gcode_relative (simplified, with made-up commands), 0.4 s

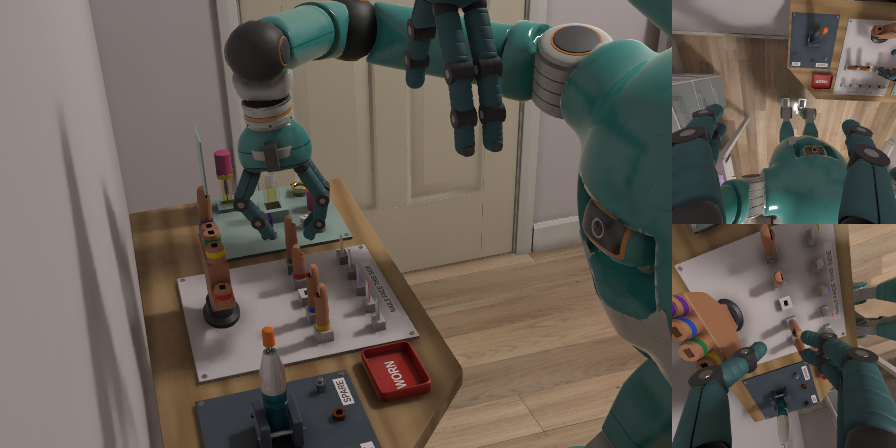R 503 -191 929, -8 1 -100, -96 26 7, 37, tips 0 -28 145, 12 26 146, -12 27 147. L 417 140 1208, 0 0 -100, 0 -100 0, 126, tips 0 75 145, 12 -74 147, -12 -74 147. Base. Camera 668 794 1484, -20 -85 -49, -97 25 -5

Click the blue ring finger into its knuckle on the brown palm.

T1 G91 G1 X-17.6 Y14.0 Z-32.2 A1.0 B0.1 C29.1 S37.7
